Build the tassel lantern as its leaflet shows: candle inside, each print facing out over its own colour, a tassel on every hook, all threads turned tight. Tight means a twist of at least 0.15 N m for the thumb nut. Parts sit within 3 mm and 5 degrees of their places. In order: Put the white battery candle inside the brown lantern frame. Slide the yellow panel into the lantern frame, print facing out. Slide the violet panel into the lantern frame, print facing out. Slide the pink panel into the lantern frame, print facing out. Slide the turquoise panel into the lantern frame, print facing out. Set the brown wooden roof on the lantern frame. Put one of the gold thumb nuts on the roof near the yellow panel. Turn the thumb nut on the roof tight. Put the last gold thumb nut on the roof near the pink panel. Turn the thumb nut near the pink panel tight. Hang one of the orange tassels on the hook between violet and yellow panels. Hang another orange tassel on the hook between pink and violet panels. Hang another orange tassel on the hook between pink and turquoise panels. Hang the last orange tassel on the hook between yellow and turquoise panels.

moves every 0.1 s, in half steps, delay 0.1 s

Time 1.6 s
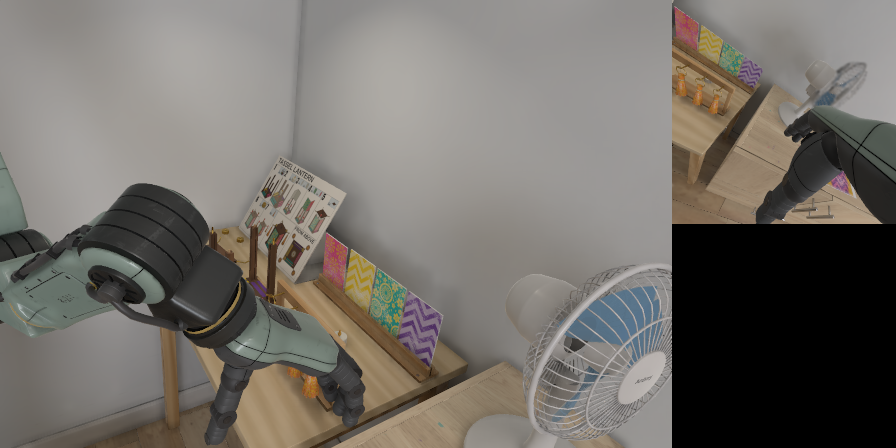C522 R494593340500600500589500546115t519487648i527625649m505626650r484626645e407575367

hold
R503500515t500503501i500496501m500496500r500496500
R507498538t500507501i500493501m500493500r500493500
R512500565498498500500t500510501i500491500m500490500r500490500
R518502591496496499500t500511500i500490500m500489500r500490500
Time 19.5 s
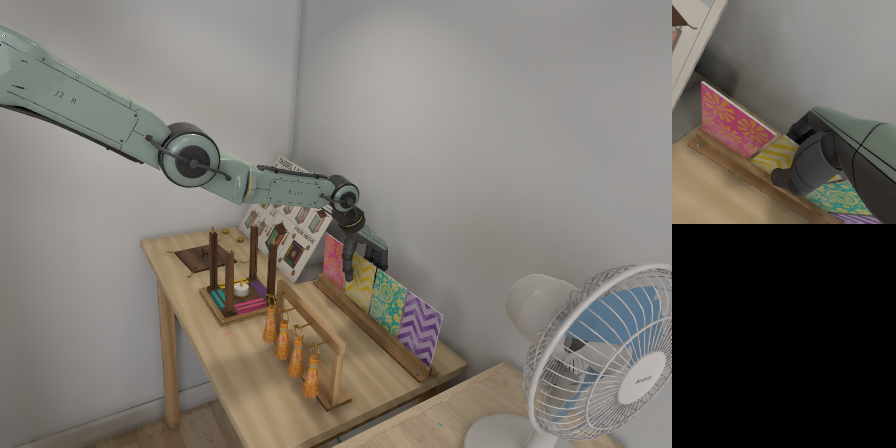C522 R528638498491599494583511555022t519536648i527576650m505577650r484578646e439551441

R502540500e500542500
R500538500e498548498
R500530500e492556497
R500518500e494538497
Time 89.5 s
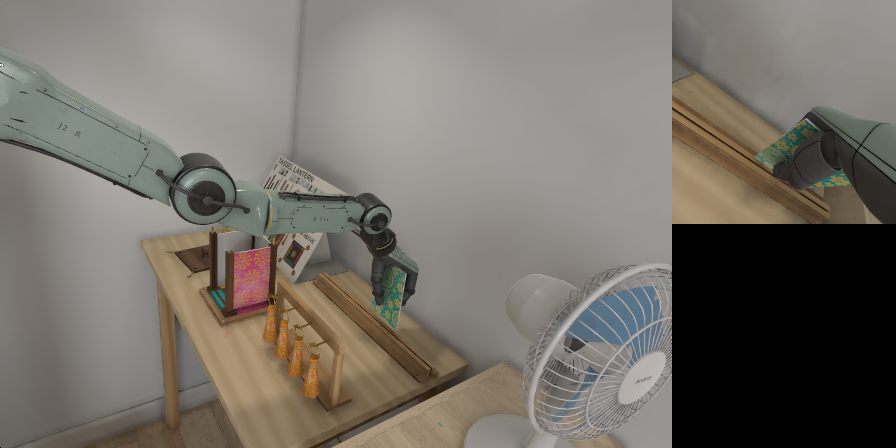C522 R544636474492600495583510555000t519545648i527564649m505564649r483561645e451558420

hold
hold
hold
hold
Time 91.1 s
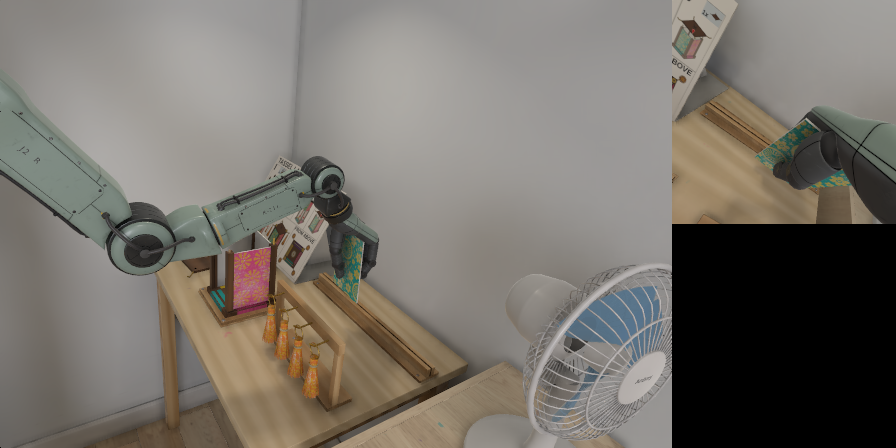C522 R515618471492600495582509556000t519545648i527564649m505564649r484561645e426582412

R400452502
R400454504499498504500
R399458506499496504500
R399460510
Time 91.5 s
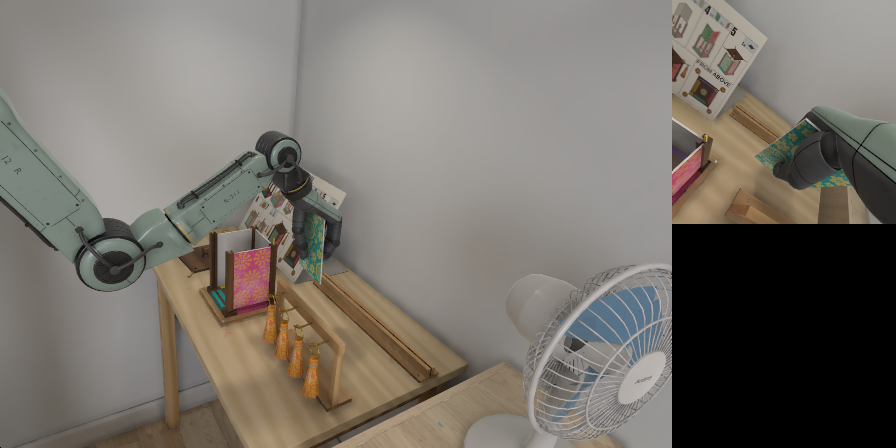C522 R493608471493600494582509557000t519545648i527564649m505564649r484561645e414589410

R399462516
R398466522497498504500
R397472528497496504500
R398478536
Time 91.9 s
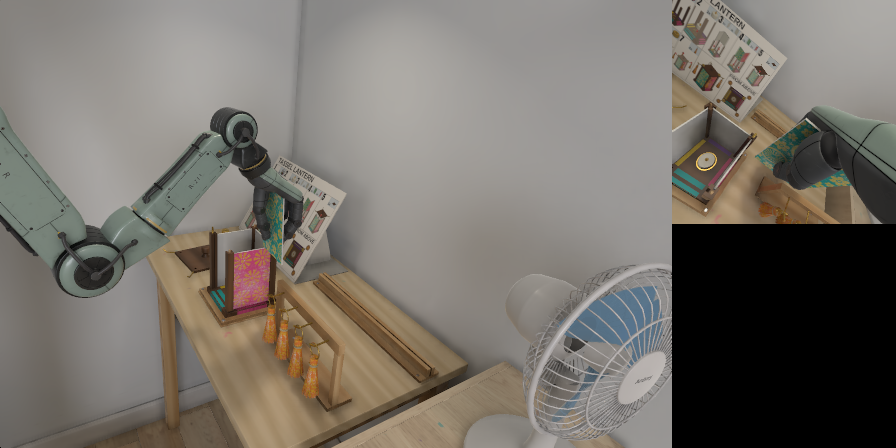C522 R471600474492600494581510558000t519545648i527564649m505564649r484561645e404593411

R401486543500498502500
R409496550500496502500
R420506557
R440510550
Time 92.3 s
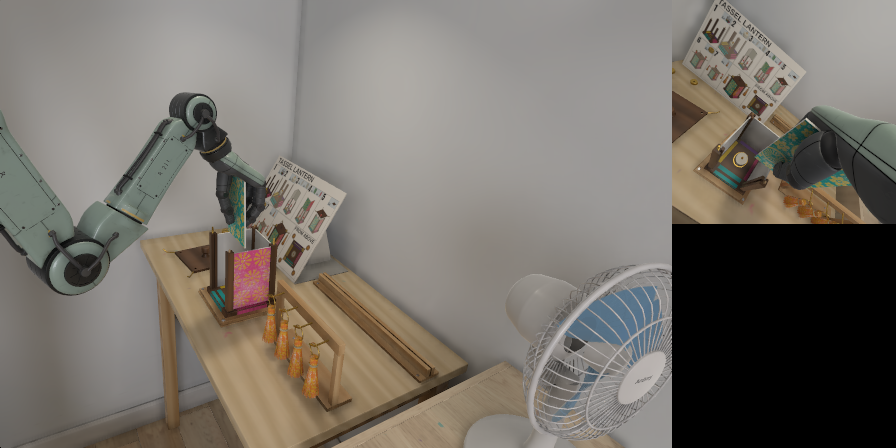C522 R450597483492599494580510560000t519545648i527564649m505564649r484561645e396594413

R463512538500498502500
R484508519
R495502505
hold
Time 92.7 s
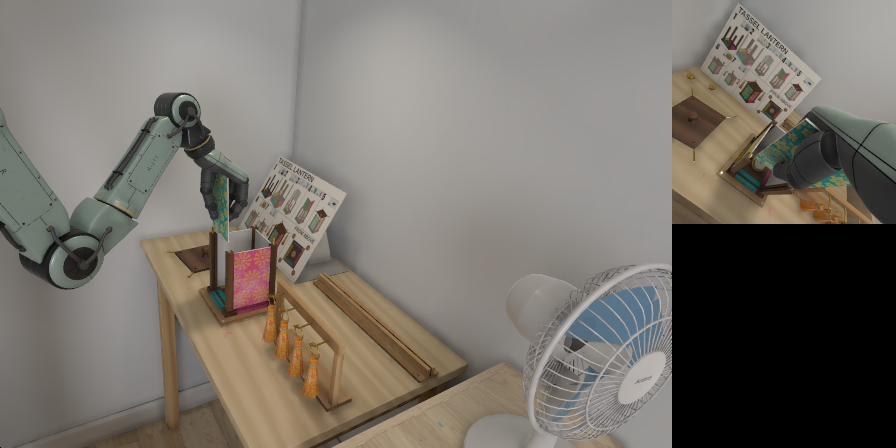C522 R441599491492599493579511560000t519545648i527564649m505564649r484561645e392594416

hold
R502508500500500502500
R504518503500498502500
R502520500
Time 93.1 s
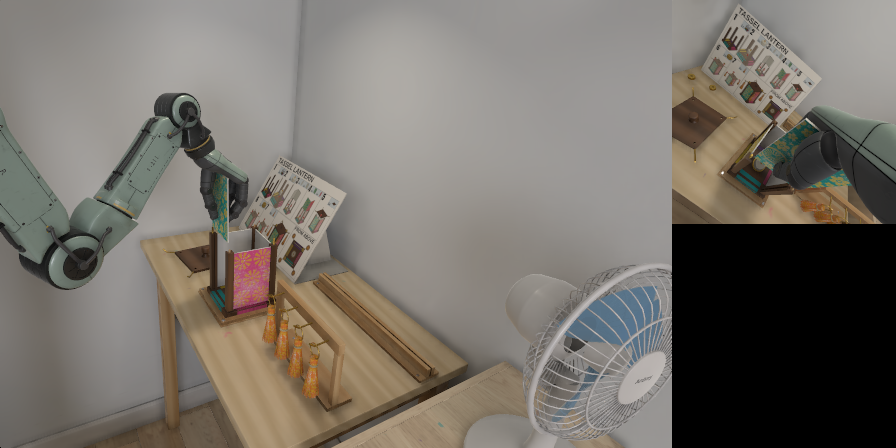C522 R441599491491599493579512561000t519545648i527564649m505564649r484561645e393594416

R500518498
R500512500
hold
hold
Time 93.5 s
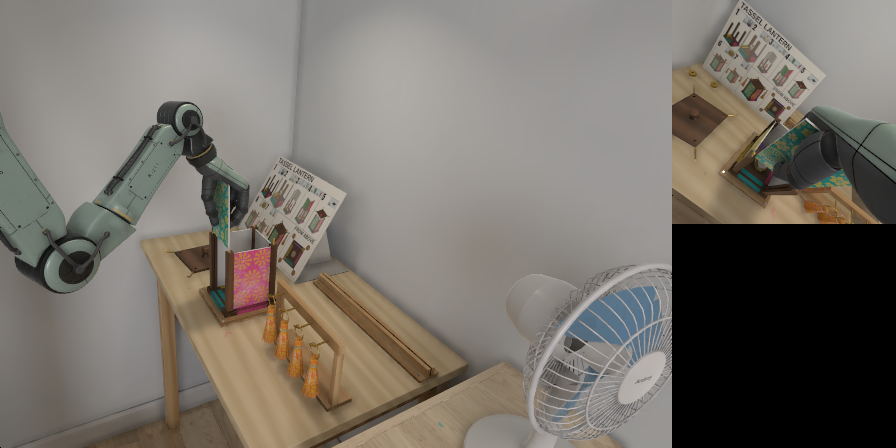C522 R441603491490599493578512561000t519545648i527564649m505564649r484561645e392595414

hold
R500504500
R498508498
R498510498
R500508500t499507498i500496499m500498500r501498499
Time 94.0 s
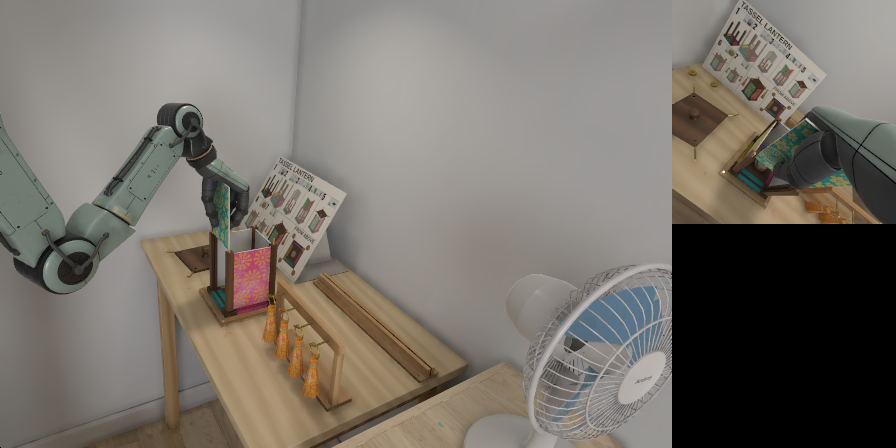C522 R441604491490599493578512561000t519545648i527564649m505564649r484561645e391595414

hold
R500502500
hold
hold
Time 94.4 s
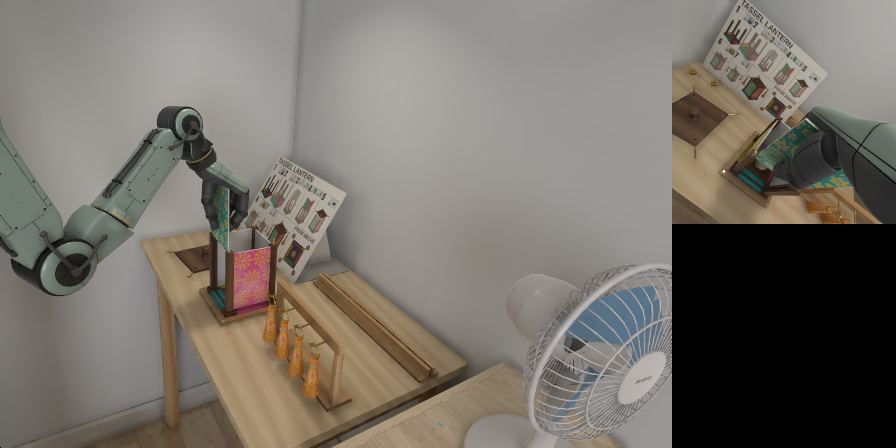C522 R441606491490599493578512561000t519545648i527564650m505563649r484560645e391595413

R500512500
R500526500
R500540500
R500552500
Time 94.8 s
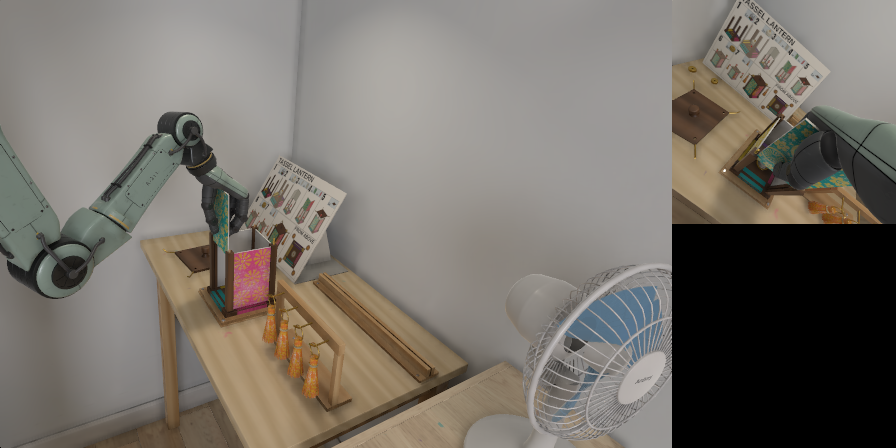C522 R441609491490599493578512561000t519545648i527564650m505563649r484560645e390596412

R500566500m501499499r500499500
R500576498
R500578498
R498578500
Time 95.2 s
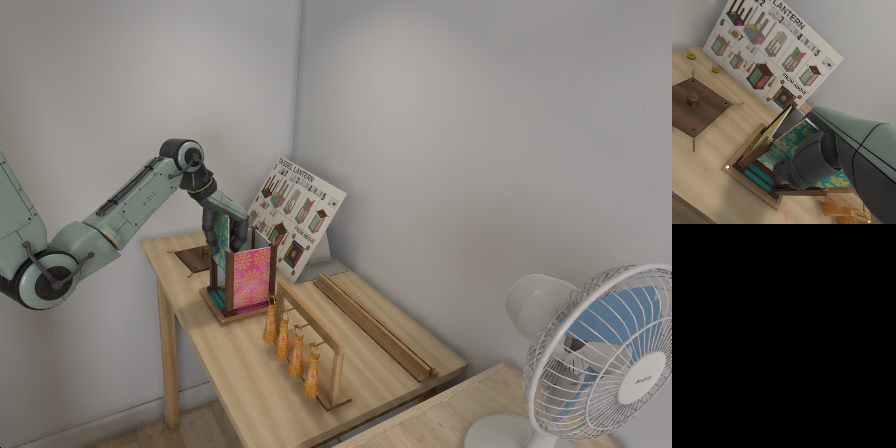C522 R441624491490599492578512561000t519545648i527564650m506563649r484560645e387598406

R498574500
R500568500
R500550500
R500532498
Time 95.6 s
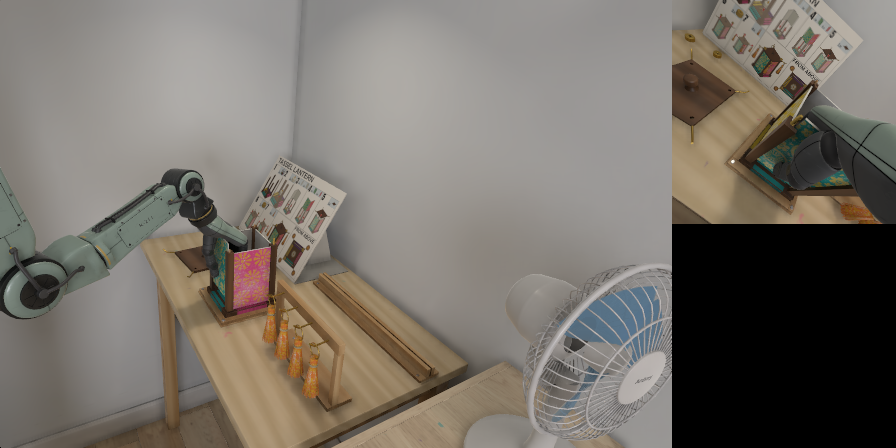C522 R441640491490599492578513561000t519545648i527564650m506563649r484560645e384599401

R500520500
R500514500
hold
R500502500
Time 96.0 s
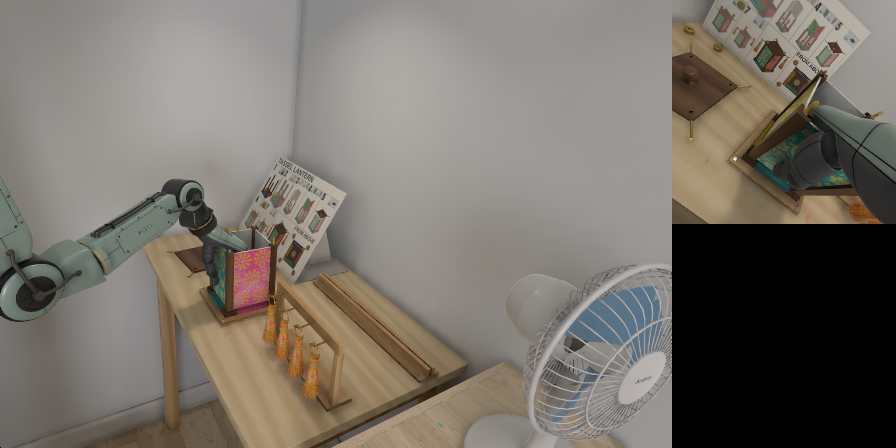C522 R441644491490599493578512561000t519545648i527564650m506563649r484560645e384600400

R500500500
hold
Rt500506498i500497499
Rt500502500i500499500r500499500
Rt500499500i500501500m500501500r500501500
hold
Rt500499500i500501500m500502500r500502500
Rt500499500i500501500
Rt500497500i500503500m500503500r500503500
Rt500493500i500508500m500508501r500509500
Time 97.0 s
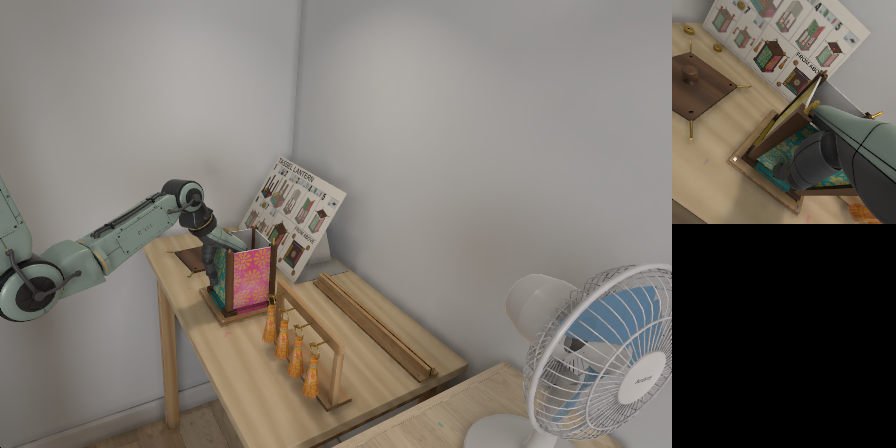C522 R441644491490599493578512561003t519542649i527565650m506565649r484562645e384600400

Ri500508500m500508501
Rt500497500m500506501r500510500
hold
Rt500501500m499501500
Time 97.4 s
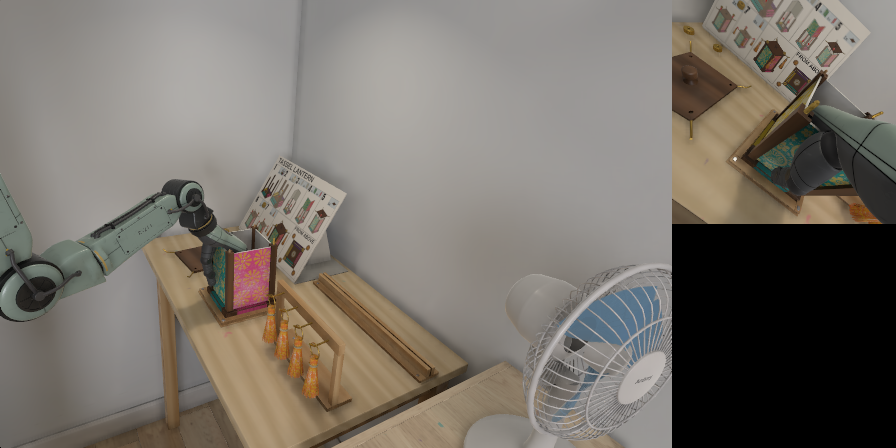C522 R441644491490599493578512561017t519537649i527573650m506573650r484573645e384600400

Rt500501500
Rm500501500
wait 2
R500478500t500498500i500503500m500503500r500502500
R500452500
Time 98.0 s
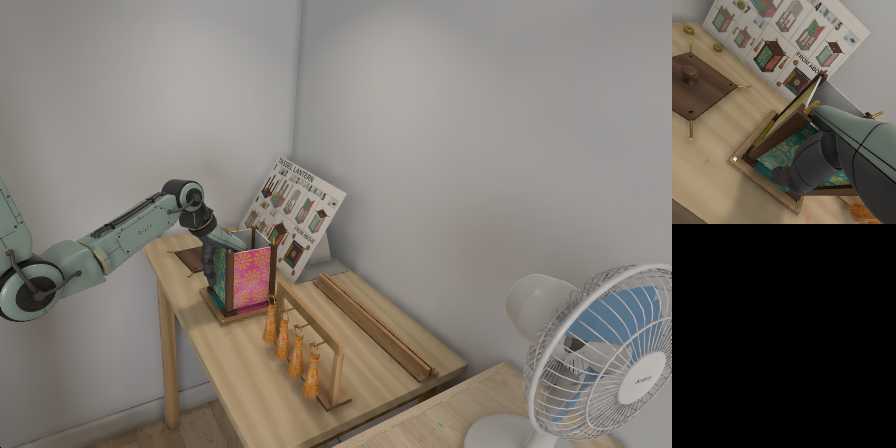C522 R441644491490599493578512561017t519538649i527574650m506574650r484575645e384600400

R500426500r500502500
R500408500
R500398500
R497398504t500498500i500501500m500501500r500502500
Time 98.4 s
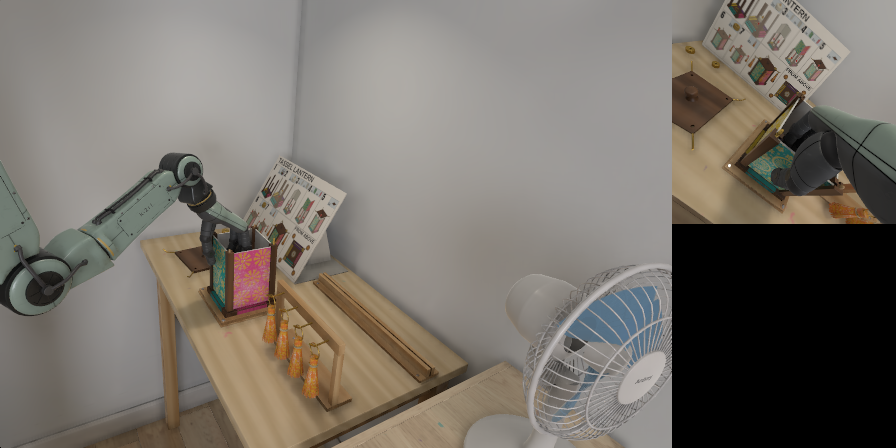C522 R441627491491599493578511561022t519536649i527577650m505577650r484577645e385599403

R490406523498494500500t500495500i500505500m500505500r500505500
R480418545500486500500t500492500i500508500m500508500r500508500
R469442570502478498500t500492500i500509500m500508500r500508500
R462468587504472499500
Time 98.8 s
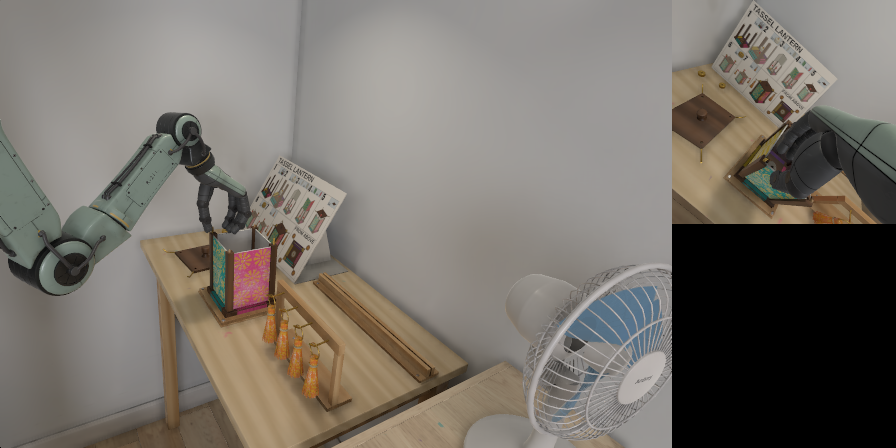C522 R438607498492599493574510567034t519530649i527583650m505583650r484583645e390596413

R458494594505470497500
R459512592505470497500m500501500
R459532588507472497500
R462548585507474497500
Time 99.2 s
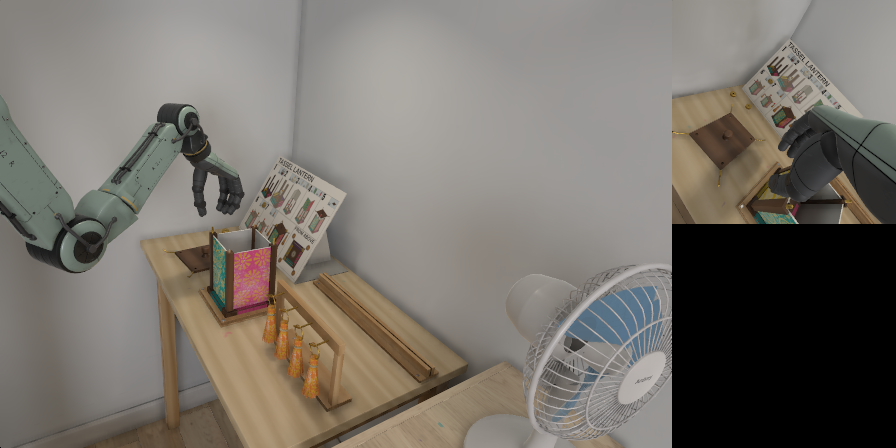C522 R429607518496600494557507582041t519526649i527587650m505586650r484587645e391591424

R466562577507474497500
R469570571507476497500
R470578566506480499500
R473582560506482499500
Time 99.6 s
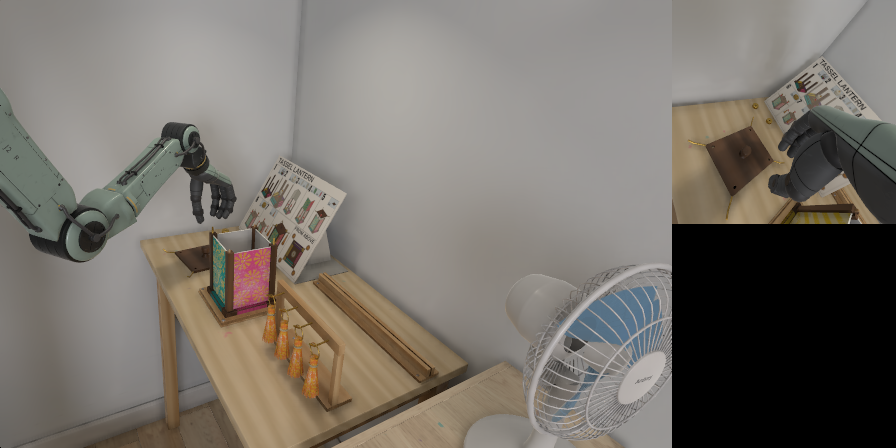C522 R421621535498600497541504591042t519526649i527587650m505587650r484587645e389589429

R476582555507482497500
R479578547505484497500
R484564534504490499500
R490542523504494499500
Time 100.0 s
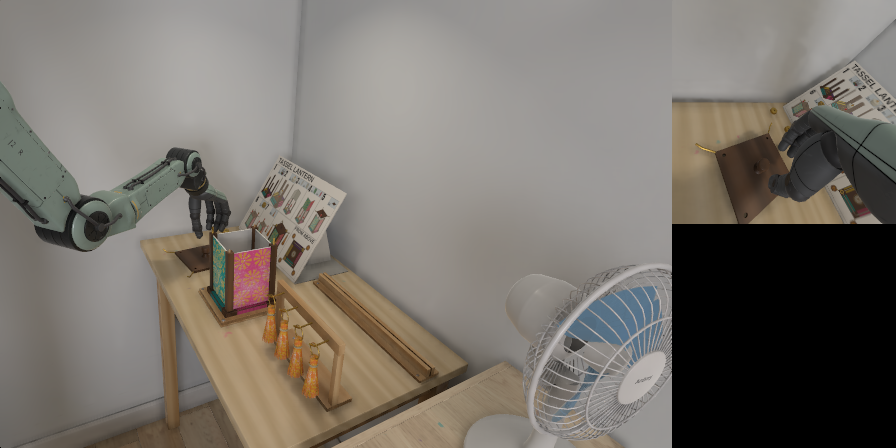C522 R416638547500600498529502596042t519526649i527587650m505587650r484587645e388586434

R494522509
R500506500502498500500
hold
hold
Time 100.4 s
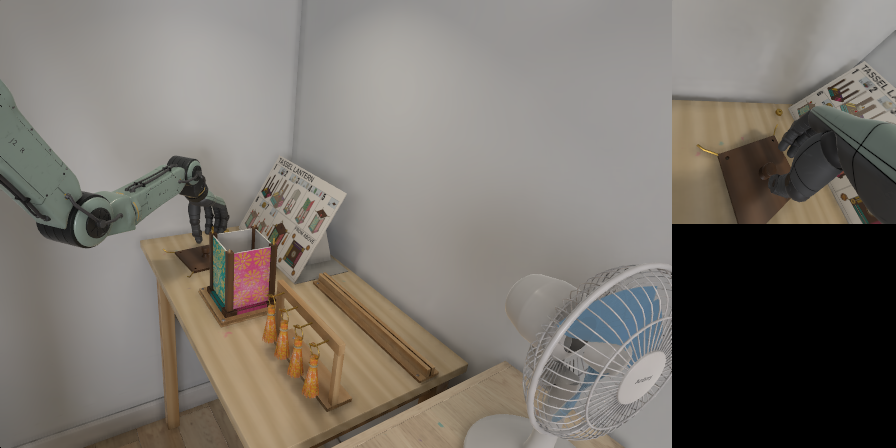C522 R415641549500600500527500596042t519526649i527587650m505587650r484587645e388585436

R498522502
R497540504
R498544502
R500538500
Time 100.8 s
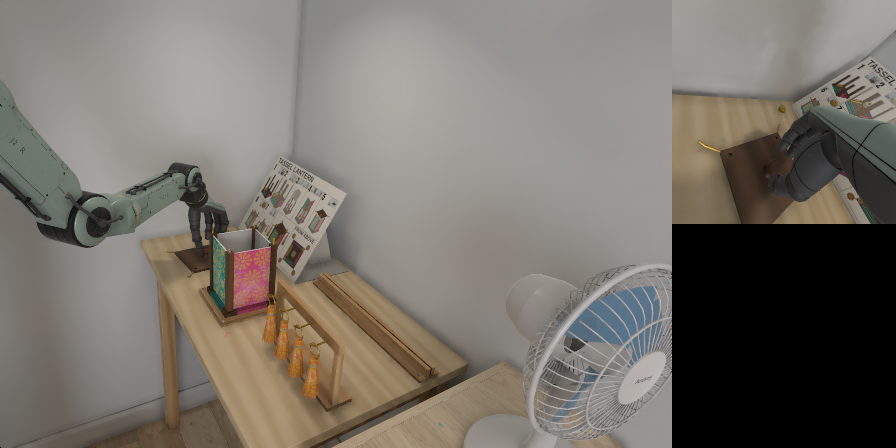C522 R415647549500600500527500596042t519526649i527587650m505587650r484587645e388585436

R500530500
R500520500
R500510500
hold
